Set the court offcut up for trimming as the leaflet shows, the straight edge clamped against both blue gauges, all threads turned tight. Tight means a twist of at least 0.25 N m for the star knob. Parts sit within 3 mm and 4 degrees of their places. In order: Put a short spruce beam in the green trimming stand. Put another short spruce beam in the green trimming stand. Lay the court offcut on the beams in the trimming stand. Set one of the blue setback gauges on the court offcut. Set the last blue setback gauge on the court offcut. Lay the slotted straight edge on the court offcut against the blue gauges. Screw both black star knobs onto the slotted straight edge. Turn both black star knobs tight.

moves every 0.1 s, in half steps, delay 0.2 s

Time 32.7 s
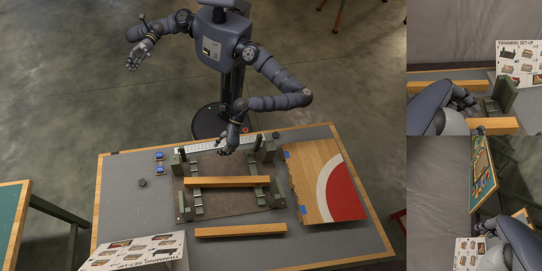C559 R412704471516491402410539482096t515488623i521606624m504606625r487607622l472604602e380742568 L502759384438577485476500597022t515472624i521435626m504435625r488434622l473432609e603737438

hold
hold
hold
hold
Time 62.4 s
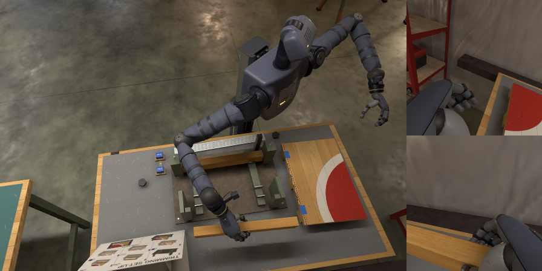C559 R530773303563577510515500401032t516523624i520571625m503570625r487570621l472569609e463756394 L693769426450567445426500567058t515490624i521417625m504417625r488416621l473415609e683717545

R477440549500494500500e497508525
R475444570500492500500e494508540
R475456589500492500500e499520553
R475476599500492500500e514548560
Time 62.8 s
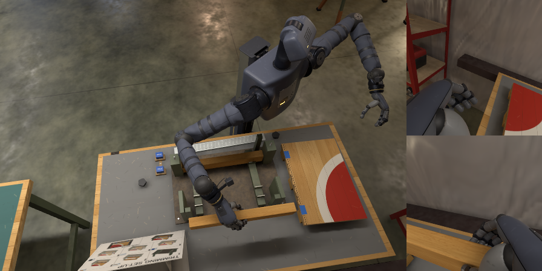C559 R525761314563577512520500402032t516523624i520571625m503570625r487570621l472569609e463759400 L693769426450567445426500567058t515490624i521417625m504417625r488416621l473415609e683718545

R478498602500492500500e521554573
R480514604502494500500
R483524606502494500500
R485530595
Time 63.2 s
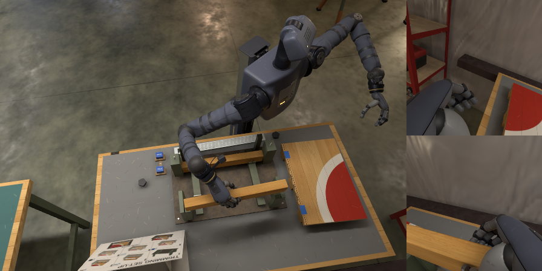C559 R520760336562577515524500403032t516523624i520571625m503570625r487570621l472569609e467769416 L693769426450567445426500567058t515490624i521417625m504417625r488416621l473415609e683717545

R488536580500496500500
R493540555502496500500t499531489i501483496m501491497
R497538527
R498526509
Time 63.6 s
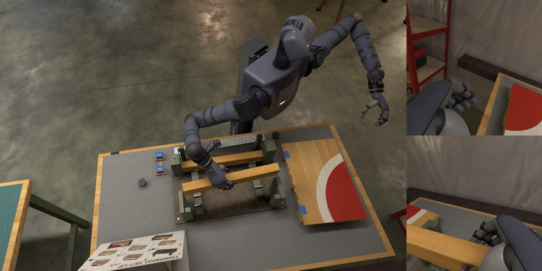C559 R517767354562577517526500404032t516523624i520571625m504570625r487570621l472569609e474775435 L693769426450567445426500567058t515490624i521417625m504417625r488416621l473415609e683718545

R498510502500498500500
hold
hold
R500500500
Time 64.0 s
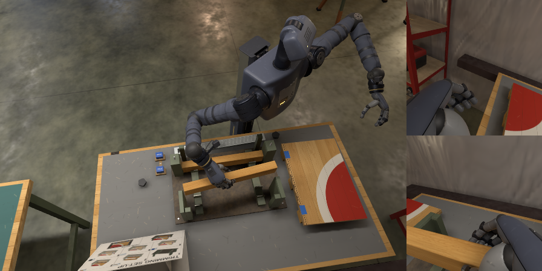C559 R517771355561577518527500404032t515523624i521570625m504570625r487570622l472569609e476776437 L693769426450567445426500567058t515490624i521417625m504417625r488416621l473415609e683717545

R501512496500498498500
R501526494501496496500
R499544496
R500558500
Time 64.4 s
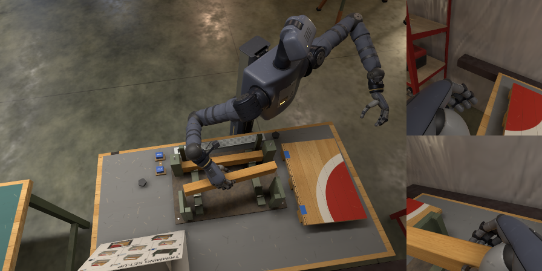C559 R517774354562576519529500404032t515523624i521570625m504570625r487570622l472569609e477777437 L693769426450567445425500567058t515490624i521417625m504417625r488416621l473415609e683717545

R500568502
R500570502
R500568500
R500564500
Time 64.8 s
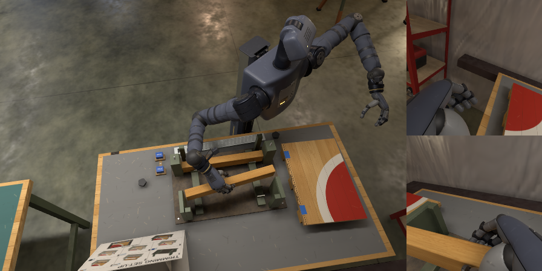C559 R517789354563575519529500404032t515523624i521570625m504570625r487570622l472569609e483782442 L693769426450567445426500567058t515490624i521417625m504417625r488416621l473415609e683717545

R498548500
R498530500
R496516499
R494508499
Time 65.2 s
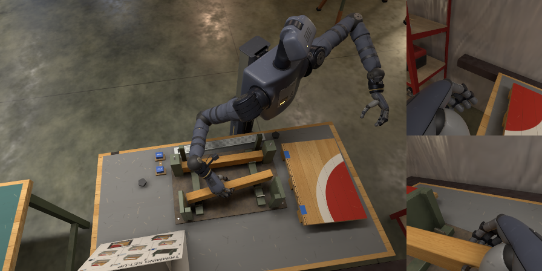C559 R517800354563575519529500404032t515523624i521570625m504570625r487570622l472570609e487785444 L693769426450567445426500567058t515490624i521417625m504417625r488416621l473415609e683717545

R491502496500502500500
R491500494
R494498491500504500500
R500496488498506500500
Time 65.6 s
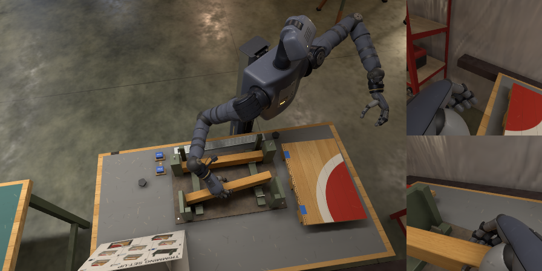C559 R516802353563575519528500404032t515523624i521570625m504570625r487570622l472570609e487785443 L693769426450567445426500567058t515490624i521417625m504417625r488416621l473415609e683717545

R501496485498508500500
R501496485500510500500
R503498485500510500500
R503498483500510500500
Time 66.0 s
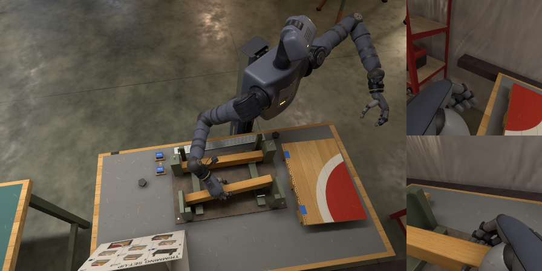C559 R516802350564576515523500403032t515523624i521570625m504570625r487570622l472570609e488786442 L693769426450567445425500567058t515490624i521417625m504417625r488416621l473415609e683717545

R503500485500508500500t500531489l499498500
R502502489500506500500
R501510494500504500500
R500518498
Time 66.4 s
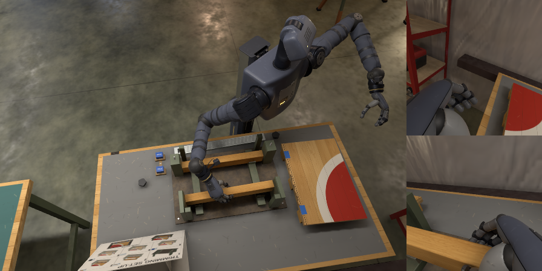C559 R517803347565575511517500401032t515523624i521570625m504570625r487570622l472570609e489787441 L693769426450567445426500567058t515490624i521417625m504417625r488416621l473415609e683717545

R500520502
R500520502
R500518500
R500512500
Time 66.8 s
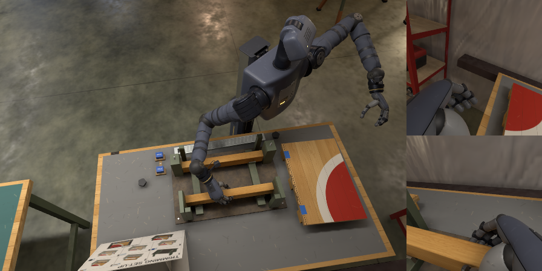C559 R517807346565575510516500401032t515523624i521570625m504570625r487570622l472570609e491788442 L693769426450567445426500567058t515490624i521417625m504417625r488416621l473415609e683717545

R500506500
hold
hold
hold
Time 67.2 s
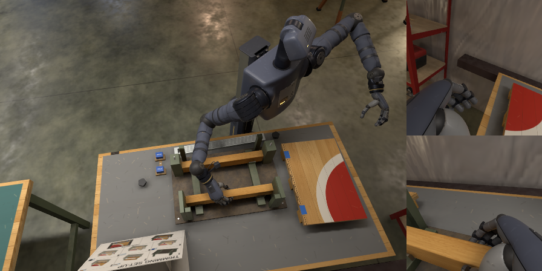C559 R517809346565576510516500401032t515523624i521570625m504570624r488570621l472570609e492789442 L693769426450567445426500567058t515490624i521417625m504417625r488416621l473415609e683717545

R500502500t500524493i499488497m500493498r501497499l500498500
Rt500508498i500496499m500498499r500499500l500499500
Rt500499500i500501500m500501500r500501500l500501500
Rt500498500i500502500m500502500r500502500l500503500
Rt500498500i500504500m500504500r500504500l500504500
Rt499497500i500504500m500505500r500505500l499505500
Rt499488500i500511500m500512501r500512500l500514500
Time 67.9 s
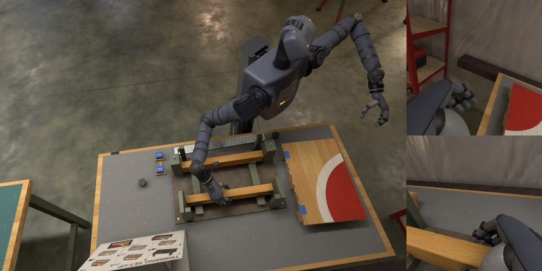C559 R517809346565576510516500401038t516520624i521572625m504572624r488572621l472572609e492789442 L693769426450567445426500567058t515490624i521417625m504417625r488416621l473415609e683718545

Rt500490500m500509501r500510500
Rt500493500
hold
hold
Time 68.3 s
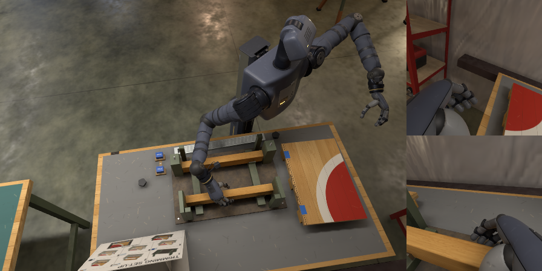C559 R517809346565575510516500401058t515510624i521583625m504583625r488583622l472585609e492789442 L693769426450567445426500567058t515490624i521417625m504417625r488416621l473415609e683718545

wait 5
R500496500
R496482499
R492464500
R489452498
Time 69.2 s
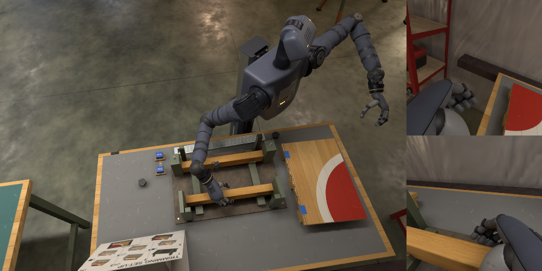C559 R516808346565575510516500401059t515510624i521583625m504583625r488584622l472586609e491788442 L693769426450567445426500567058t515490624i521417625m504417625r488416621l473415609e683717545

R487448498502502500500t500502500i500499500r500498500l500498500
R482446500508504500500t500507500i500497500m500498500
R478448500516506501500t500502500i500499500m500499500
R478454500524510499500t500505500i500497500m500498500
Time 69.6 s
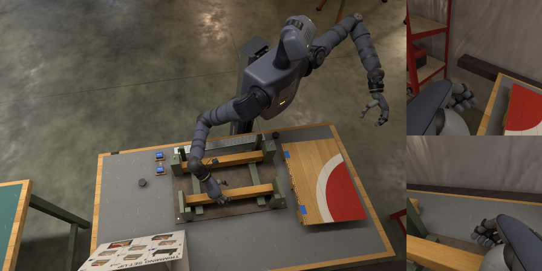C559 R514798346565575511515501401058t515510624i521583625m504583625r488583622l472585609e487786441 L693769426450567445426500567058t515490624i521417625m504417625r488416621l473415609e683717545

R482462500531514500500t500498500i499500500
R495468495533514500500i499500500
R512472489533514500500t500498500i500501500
R529476484533514500500
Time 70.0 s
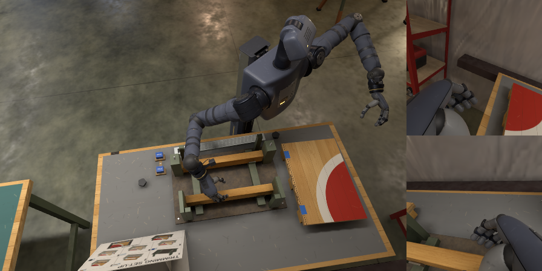C559 R510788346566572521505524403053t515513624i521581625m504581625r488582622l472584609e475777434 L693769426450567445426500567058t515490624i521417625m504417625r488416621l473415609e683718545

R541480480533514501500
R547484472531514500500
R549490459529512500500
R544502436526512499500
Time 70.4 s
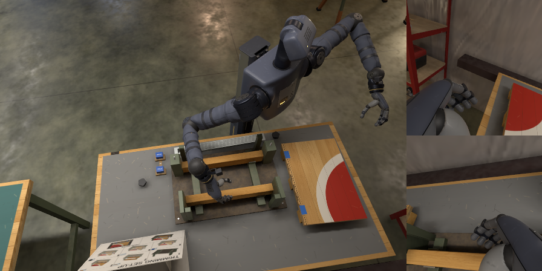C559 R518783342569566531495546411054t515513624i521581625m504581625r488582622l472584609e469771422 L693769426450567445426500567058t515490624i521417625m504417625r488416621l473415609e683717545

R535514413522510500500
R522522406516508501500
R511524412510506500500
R505520434506504499500
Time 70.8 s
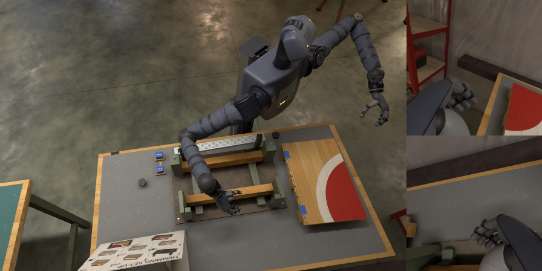C559 R526785325571560537489561422054t515513624i521581625m504581625r488582622l472584609e467765399 L693769426450567445425500567058t515490624i521417625m504417625r488416621l473415609e683717545

R501516457
R500508480
R499502494
hold
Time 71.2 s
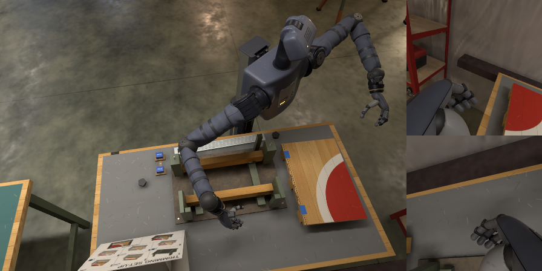C559 R527788315572558538488564424054t515513624i521581625m504581625r488582622l472584609e468763390 L693769426450567445425500567058t515490624i521417625m504417625r488416621l473415609e683717545

hold
hold
B500500507
B500500519
L500500502 B500500534
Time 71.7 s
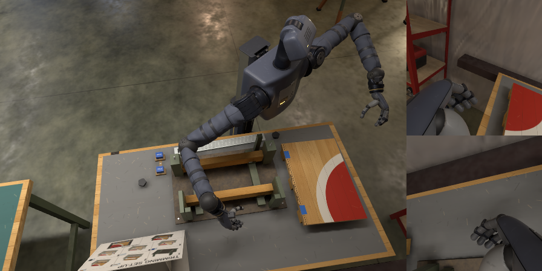C559 R528788314572559538489563423054t515513624i521581625m504581625r488582622l472584609e469763390 L693769427451567445425500566058t515490624i521417625m504417625r488416621l473415609e682718545

R502500502 B500500547
R504500501 L503500504 B500500557
B500500565
R502498500 B500500570
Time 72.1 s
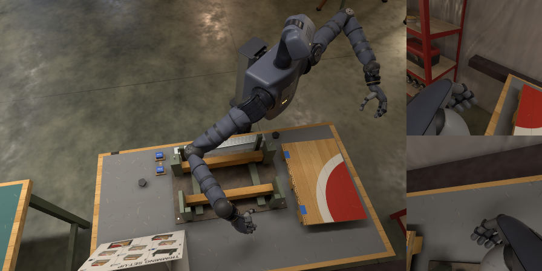C559 R549789311566559547499563423054t515513624i521581625m504581625r488582622l472584609e480763377 L698769444458567439417500556058t515490624i521417625m504417625r488416621l473415609e671717560

B500500573
B500500574
B500500571
B500500566
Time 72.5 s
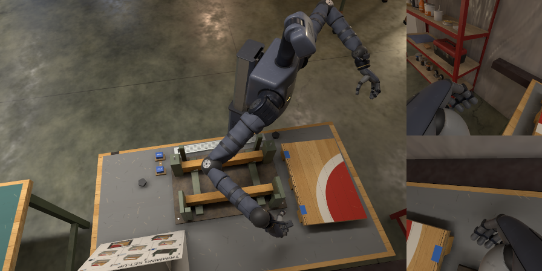C559 R584788311554559560516563424054t515513624i521581625m504581625r488582622l472584609e502763360 L699769474473567431407500536058t515490624i521417625m504417625r488416621l473415609e647717581

L498500500 B500500557
B500500547
R498500498 L500500498 B500500535
B500500523
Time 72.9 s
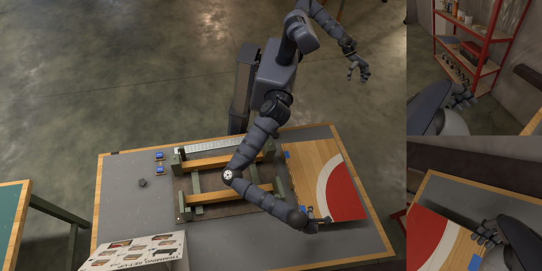C559 R611788316542559569529563428054t515513624i521581625m504581625r488582622l472584609e522763350 L696769497486567427402500519058t515490624i521417625m504417625r488416621l473415609e626717593

R498502498
R496502499 L499500496
hold
hold
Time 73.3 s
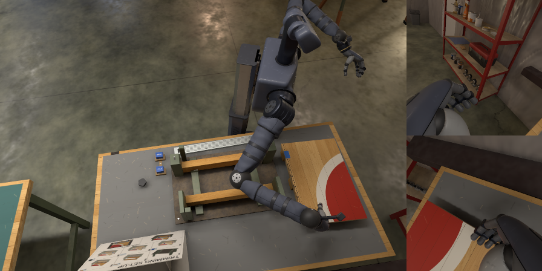C559 R617789318540559571532563430054t515513624i521581625m504581625r488582622l472584609e526763349 L695769502489567427401500515058t515490624i521417625m504417625r488416621l473415609e621717596

L500500502
hold
hold
hold
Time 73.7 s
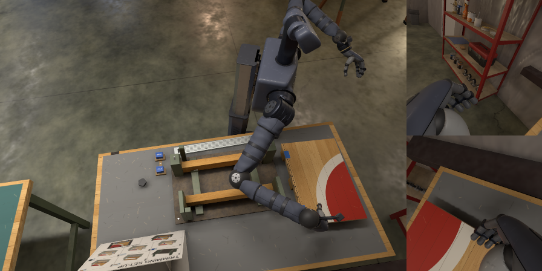C559 R617789318540559571532563429054t515513624i521581625m504581625r488582622l472584609e526763349 L695769502489567427401500515058t515490624i521417625m504417625r488416621l473415609e621717596

R505508485507504505500 L489512486502498510500t500497500i500501500r499502500l500502500
R511516471516508511500 L478524472502494520500t500492500i500504500m500502500
R517524462521510514500 L472536461501490526500t500497500i500502500m500501500l500501500
R523528461524512516500 L469540455502488530500t500492499i500505500m500503500
R531528463524514516500 L466542452502488532500t500503500i500499500m500501500
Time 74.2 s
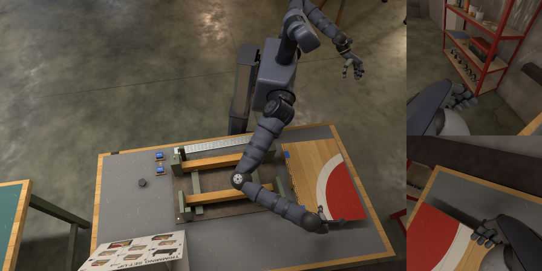C559 R618791314540555574526570434054t515513624i521581625m504581625r488582622l472584609e531759344 L691773498484566427401490512052t515485624i521419625m504417625r487418621l473416609e623723595

R537528472524514516500 L464542452505488534500
R542526485519512514500 L462542453505488536500
R544524495515510511500 L460540453503488534500
R544526495515510511500 L463536457502490530500
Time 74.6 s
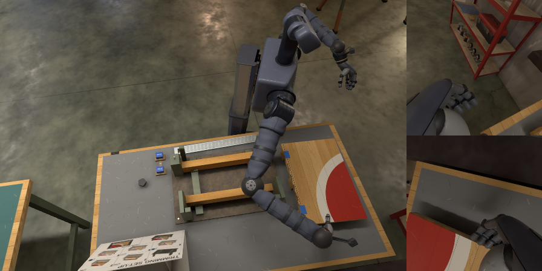C559 R625797307541545579511584446054t515513624i521581625m504581625r488582622l472584609e543752335 L683782488475563427406465502052t515486624i521419625m504419625r487418621l473416609e630739591

R543530491516510511500 L465532460504492528500
R542536483516510511500 L466528462504492528500
R538542478519510513500 L466530462504490528500
R538544478521510514500 L463530460502490530500
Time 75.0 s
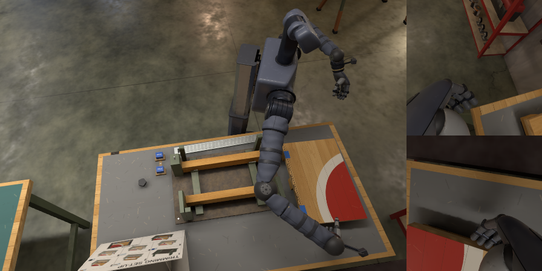C559 R635803306543539581500590457054t515513624i521581625m504581625r488582622l472584609e557753332 L675789478467558425417445495054t515487624i521419625m504419625r487418621l473416609e635752585

R542548487521510514500 L461530461502490530500
R543546501516510511500 L461528461504490528500
R533534514509506506500 L459528459504490530500
R518520517 L454528456502490532500
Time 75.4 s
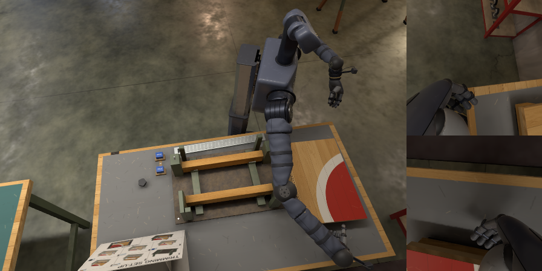C559 R644813302546530584488595472054t515513624i521581625m504581625r488582622l472584609e580759334 L666796469460551424432428487054t515487624i521419625m504419625r487418621l473416609e639763577

R506508511 L449530451502490532500
L445532448503488534500
L441534442503488534500
L438536437504488532500
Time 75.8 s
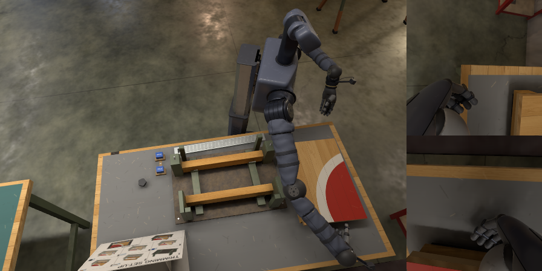C559 R647816305547529584486596475054t515513624i521581625m504581625r488582622l472584609e582760335 L656802459455542421453414481054t515487624i521419625m504419625r487418621l473416609e641774567

L433534432504490530500
R500500500 L430532428503492526500e491550435
L435534430502492520500e489544435
L444534436501494516500
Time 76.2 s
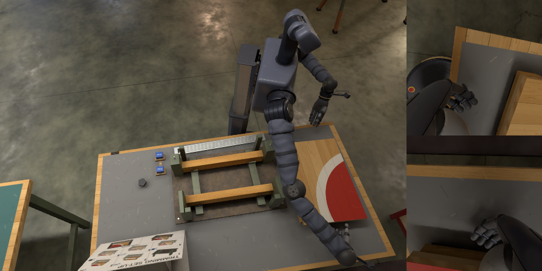C559 R647816305547529583486596475054t515513624i521581625m504581625r488582622l472584609e582760335 L642809444453533418476406476054t515487624i521419625m504419625r487418621l473416609e639786552

L462526453
L480518469
L491510486500500500500
hold
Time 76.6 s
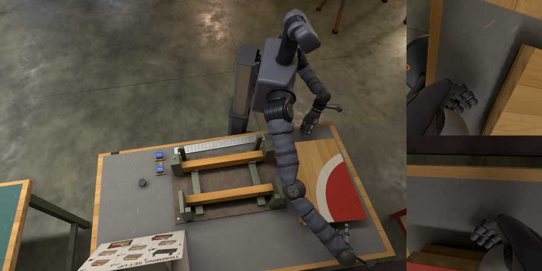C559 R647817305547529583486596475054t515513624i521581625m504581625r488582622l472584609e582760335 L631816432453529417486404474054t515487624i521419625m504419625r487418621l473416609e637792542

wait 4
L500500502
hold
hold
R500500502 L500500498
R509502514 L493502485
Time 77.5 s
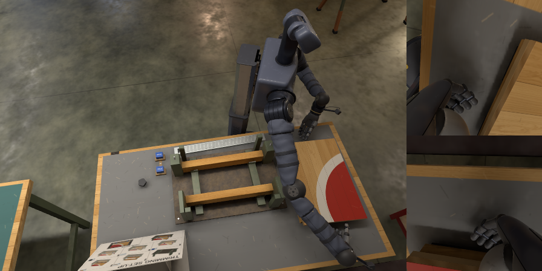C559 R647816305547529583486596475054t515513624i521581625m504581625r488582622l472584609e582760335 L631816431453529417486404474054t515487624i521419625m504419625r487418621l473416609e636792542

R516502529500502502500 L486502470
R517502535 L480502463
R517502533500500500500t500504500i500496500m500496500r500496500l500495500 L480502463t500496500i500504500m500504500r500504500l500503500
R516500529t500505500i500495500m500495500r500495500l500494500 L483500469t500495500i500505500m500505500r500505500l500504500
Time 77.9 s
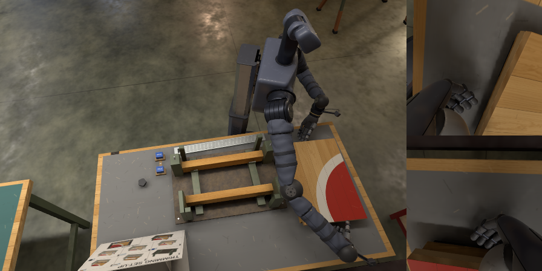C559 R650817310547530583485596475054t515513624i521581625m504581625r488582622l472584609e578763336 L628817425453529417486404474054t515487624i521419625m504419625r487418621l473416609e636795536

R515500525t500505500i500495500m500495500r500495500l500494500 L487500476m500505500r500505500l500504500
R509500514t500504500i500495500m500495500r500495500l500494500 L493500487t500496500i500505500m500505500r500505500l500504500
Rt500504500i500495500m500495500r500495500l500494500 L497500496t500496500i500505500m500505500r500505500l500504500
Ri500495500m500495500l500494500 Lt500496500i500505500m500505500r500505500l500504500
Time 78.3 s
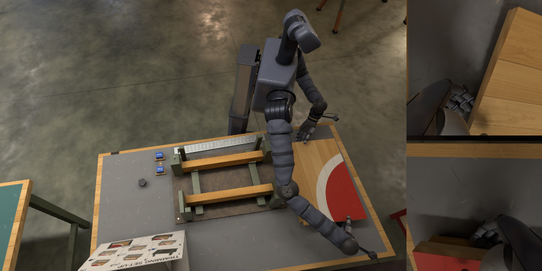C559 R653817315547530583485595474043t515518624i521576625m504575625r488577621l472577609e576764336 L625817420453529417486404474043t515483624i521424625m504424625r487424621l473421609e635796531

Rt500504500i500495500m500495500r500495500l500495500 Lt500496500i500505500m500505500r500505500l500504500
Rt500504500i500495500m500495500r500495500l500495500 Lt500496500i500505500m500505500r500505500l500504500
Rt500504500i500495500m500495500l500495500 Lt500496500i500506500m500505500r500505500l500504500
Rt500504500i500495500m500495500r499494500l500501500 Lt500495500i501506500m500505500r500505500l500504500
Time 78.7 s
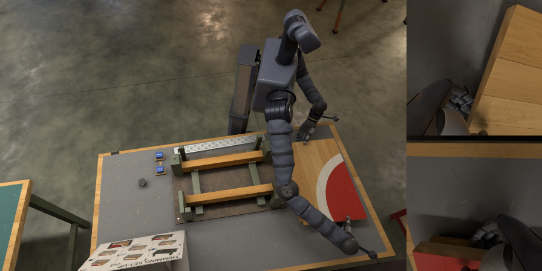C559 R653817315547530583485595474033t515522624i521569625m504569625r488575622l472570609e576764336 L625817420453529417486404474033t515478625i520430626m504431625r487430621l473426609e635796531

Rt500504500i500495500m500495500l500501500 L500498500498500500500t499495500i501507500m500505500r500505500l500504500
Rt500504500i500495500m500495500r499494500 Lt499495500i501507500m499500500r500505500l500505500
Rt500504500i500495500m500499500 Lt500495500i500509499m500499500r500505500l499505500
Rt500506499i500497499m500497499r500487499 Lt500500499i500510499r500505500l499505500
